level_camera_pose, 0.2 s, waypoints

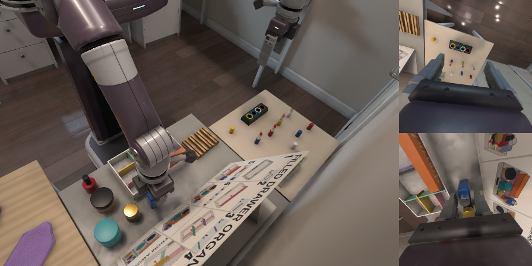R -47 574 236, 0 100 1, 60 1 -80, 40. L 278 398 645, 1 100 0, 65 0 76, 94. Base. Camera 645, 9 79 61, 99 -12 0
R488644309500600501560501420040 L570599411501600500565500576094 B500500500

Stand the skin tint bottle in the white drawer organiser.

R488647309500600500560500420040
